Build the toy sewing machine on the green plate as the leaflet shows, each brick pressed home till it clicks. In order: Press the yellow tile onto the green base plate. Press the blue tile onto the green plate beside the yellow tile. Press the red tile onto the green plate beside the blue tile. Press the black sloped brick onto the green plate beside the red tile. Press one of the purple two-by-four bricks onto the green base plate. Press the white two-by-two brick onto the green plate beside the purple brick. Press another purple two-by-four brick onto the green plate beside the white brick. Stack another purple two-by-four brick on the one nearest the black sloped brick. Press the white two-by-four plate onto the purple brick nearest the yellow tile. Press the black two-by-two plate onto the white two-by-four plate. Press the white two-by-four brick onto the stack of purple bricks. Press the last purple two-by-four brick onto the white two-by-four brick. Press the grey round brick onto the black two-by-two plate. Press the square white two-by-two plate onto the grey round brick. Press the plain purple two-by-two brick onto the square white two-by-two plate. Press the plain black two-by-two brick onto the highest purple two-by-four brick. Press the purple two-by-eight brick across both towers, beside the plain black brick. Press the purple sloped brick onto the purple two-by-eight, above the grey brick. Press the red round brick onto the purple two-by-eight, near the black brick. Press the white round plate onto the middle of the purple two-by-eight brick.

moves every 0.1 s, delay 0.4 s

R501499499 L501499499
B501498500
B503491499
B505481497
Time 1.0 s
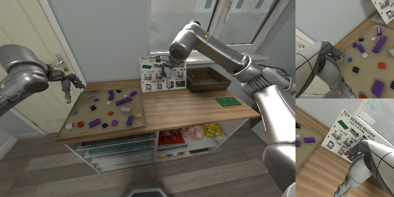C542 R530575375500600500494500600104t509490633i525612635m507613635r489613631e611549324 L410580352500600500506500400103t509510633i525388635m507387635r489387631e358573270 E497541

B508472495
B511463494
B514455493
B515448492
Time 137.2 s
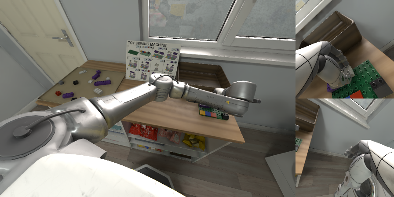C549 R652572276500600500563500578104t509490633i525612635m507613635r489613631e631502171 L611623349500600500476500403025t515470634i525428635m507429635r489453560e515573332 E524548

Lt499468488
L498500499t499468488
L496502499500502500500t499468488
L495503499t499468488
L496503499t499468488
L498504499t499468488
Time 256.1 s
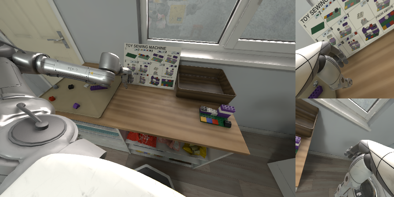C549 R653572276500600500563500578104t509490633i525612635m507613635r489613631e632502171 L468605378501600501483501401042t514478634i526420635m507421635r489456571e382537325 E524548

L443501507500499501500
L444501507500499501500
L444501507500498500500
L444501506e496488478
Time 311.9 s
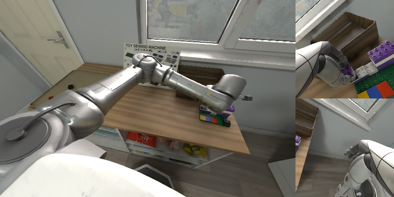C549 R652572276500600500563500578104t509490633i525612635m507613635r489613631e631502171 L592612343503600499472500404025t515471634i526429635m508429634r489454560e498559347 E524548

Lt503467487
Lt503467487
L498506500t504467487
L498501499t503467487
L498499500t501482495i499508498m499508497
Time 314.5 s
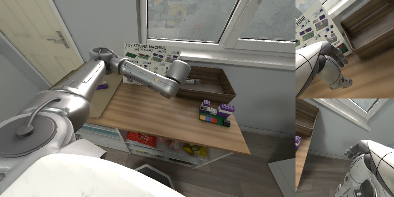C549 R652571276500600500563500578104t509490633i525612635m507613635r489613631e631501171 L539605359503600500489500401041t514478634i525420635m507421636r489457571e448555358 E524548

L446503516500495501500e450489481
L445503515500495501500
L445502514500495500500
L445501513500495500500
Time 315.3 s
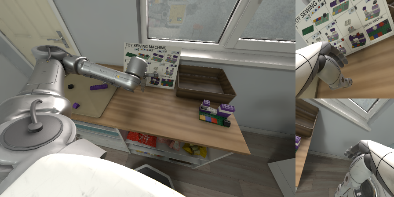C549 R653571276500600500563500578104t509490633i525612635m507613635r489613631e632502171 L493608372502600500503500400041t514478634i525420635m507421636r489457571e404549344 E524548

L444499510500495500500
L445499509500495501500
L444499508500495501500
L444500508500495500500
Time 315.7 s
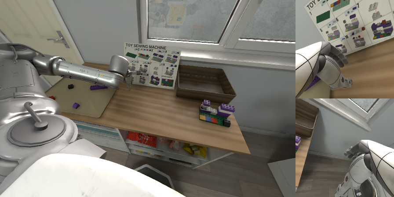C549 R653571276500600500563500578104t509490633i525612635m507613635r489613631e632502171 L471609378501600499511499401041t514478634i525420635m507421636r489457571e387542331 E524548

L444499507500495500500
L444499507501495501500
L444499507501495501500
L444499506500494500500
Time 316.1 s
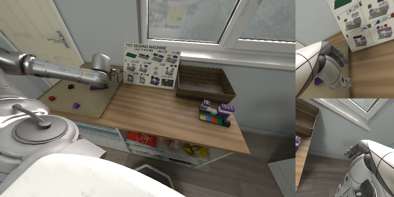C549 R653571276500600500563500578104t509490633i525612635m507613635r489613631e632502171 L447609382501600499518499402041t514478634i525420635m507421636r489457571e376532316 E524548

L444498506500494500500
L444498506500495500500
L444498505500495501500
L444499505500495501500
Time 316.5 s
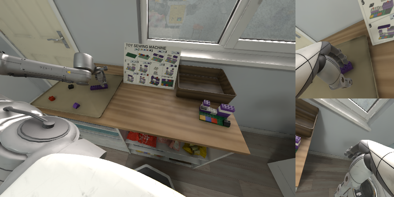C549 R653571276500600500563500578104t509490633i525612635m507613635r489613631e632502171 L424609385500600500524499403041t514478634i525420635m507421636r489457571e371523303 E524548

L445498505501495501500
L444498505501495500500
L444498505500495500500
L445498505500496501500
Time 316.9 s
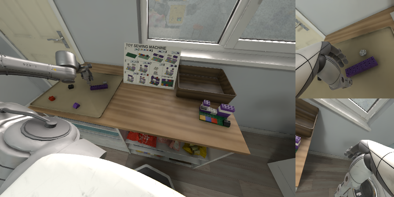C549 R653571276500600500563500578104t509490633i525612635m507613635r489613631e632502171 L400609388501600499532499405041t514478634i525420635m507421636r489457571e369517295 E524548

L449499505500497501500
L455500504
L462501503
L469502502
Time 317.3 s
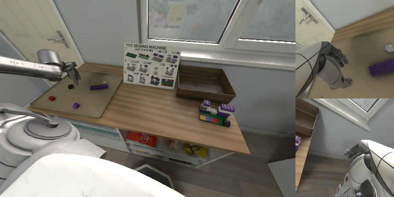C549 R653571276500600500563500578104t509490633i525612635m507613635r489613631e633502171 L377609391501600499538499408041t514478634i525420635m507421636r489457571e369514291 E524548

L477503502
L486504501
L494504500
hold
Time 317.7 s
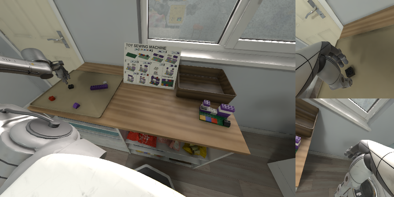C549 R653571276500600500563500578104t509490633i525612635m507613635r489613631e633502171 L357609393501600498541498409041t514478634i525420635m507421636r489457571e370515292 E524548

hold
hold
hold
hold
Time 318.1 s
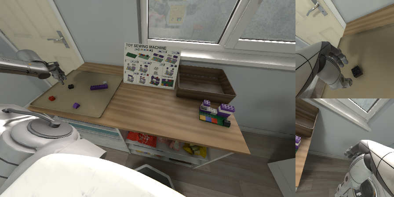C549 R653571276500600500563500578104t509490633i525612635m507613635r489613631e633502171 L351611394500600499541498409041t514478634i525420635m507421636r489457571e369516294 E524548

L501498499
L502498498
hold
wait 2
L501505503501500500500
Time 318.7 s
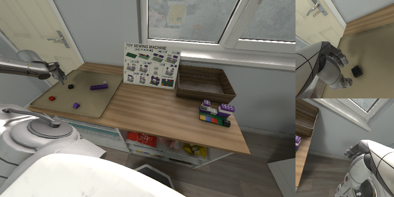C549 R653571276500600500563500578104t509490633i525612635m507613635r489613631e633502171 L351611394500600499541499409041t514478634i525420635m507421636r489457571e369516294 E524548

L502511506
L502519509501501500500
L503524511
L502525508501501500500
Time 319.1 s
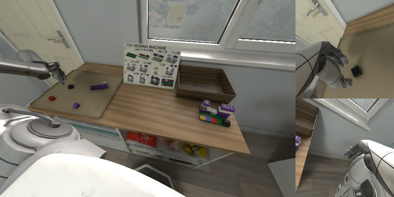C549 R653571276500600500563500578104t509490633i525612635m507613635r489613631e633502171 L351611394500600499541499409041t514478634i525420635m507421636r489457571e369516294 E524548

L501522503t500497500i500501501m500502500
L501516500t501494500i500504501m500506500
L501510499
L500505499t501495500i500507500m500506500
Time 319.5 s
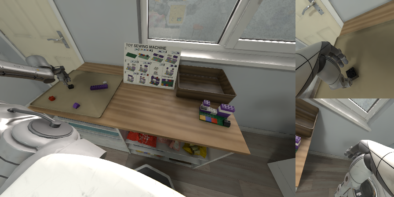C549 R653571276500600500563500578104t509490633i525612635m507613635r489613631e633502171 L352620398500600500540500408041t514478634i525420635m507421636r489457571e369522299 E524548

Lt501495500i500507500m500506500
Lt500500499i500507500m500501500
Lt501494499i500504499m500504499
Lt502480494i499510497m500509496r500499497
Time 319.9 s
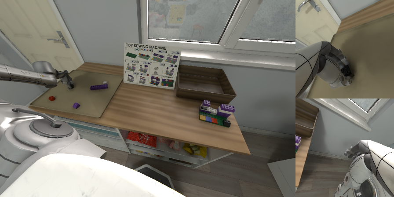C549 R653571276500600500563500578104t509490633i525612635m507613635r489613631e633502171 L352627398500600500540500408031t515473634i525424636m507426636r489457571e369526302 E524548

Lt504467489i498514495m499515494r500500497
Lt504463486i498517494m499517493r500500497
Lt504464486i498518494r500500497
L500497499t504465486r500500497
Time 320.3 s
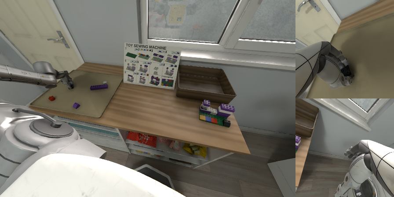C549 R653571276500600500563500578104t509490633i525612635m507613635r489613631e633502171 L352627399500600500540500408028t515473634i526429636m507428636r489457571e369527302 E524548

L501489499t504465486i497518494m499517493r500500497
L505481498t504465486r500499497
L521478496500502500500t504465486r500499497
L540480493500503500500t504465486r500499497
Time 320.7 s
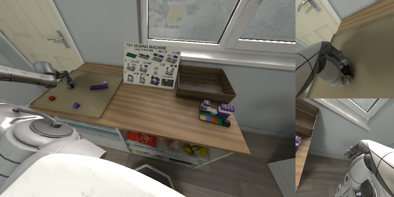C549 R653571276500600500563500578104t509490633i525612635m507613635r489613631e633502171 L352627399500600500540500408025t515471634i526429636m507429635r489456567e369527302 E524548

L551484491500504500500t504465486r500499497
L556488490500504500500t504465486
L557490490500505500500t504465486r500499499
L557490490500505499500t504465486r500499499
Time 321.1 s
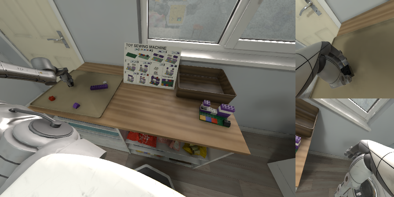C549 R653571276500600500563500578104t509490633i525612635m507613635r489613631e633502171 L358620398500600501538500408025t515470634i526429636m507429635r489455563e369523299 E524548

L557491490499505499500t504465486
L557491490499505499500t504465486
L557491490499505500500t504465486
L556491490500504500500t504465486
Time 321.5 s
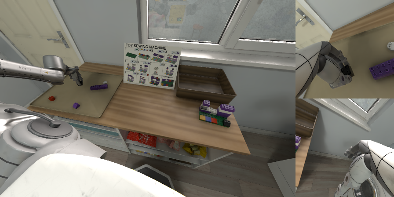C549 R653571276500600500563500578104t509490633i525612635m507613635r489613631e633502171 L381615394499600501532501405025t515470634i526429636m507429635r489454561e369518296 E524548

L557490490500504499500t504465486
L557490490500505499500t504465486
L556491490499505500500t504465486
L556491490499505500500t504465486e507515524
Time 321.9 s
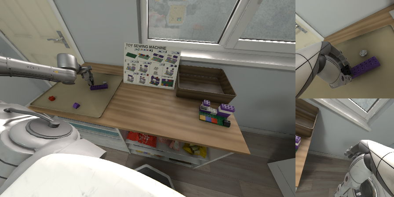C549 R653571276500600500563500578104t509490633i525612635m507613635r489613631e632502171 L405612390499600500526501403025t515470634i526429636m507429635r489454560e370519297 E524548

L556491489500505499500t504465486m499518492
L557490489500505499500t504465486
L556492488499504500500t504465486
L555491488500505500500t504465486
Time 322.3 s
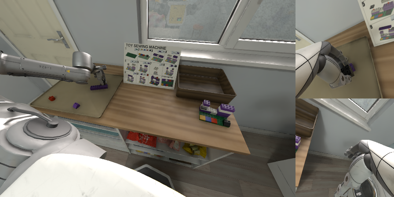C549 R653571276500600500563500578104t509490633i525612635m507613635r489613631e632502171 L428608386499600500520500402025t515470634i526429636m507429635r489454560e371524304 E524548

L555491487500505500500t504465486
L555491487500505500500t504465486
L556492486500505500500t504465486e534516539
L556492485500504499500t504465486
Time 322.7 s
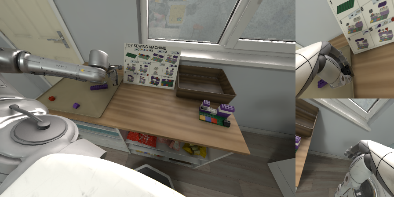C549 R653572276500600500563500578104t509490633i525612635m507613635r489613631e632502171 L452604382500600500513500401025t515470634i526429636m507429635r489454560e376531316 E524548

L555493484499504500500t504465486
L555494484499505500500t504465486
L555495484500505500500t504465486
L555496483500505499500t504465486e552510529
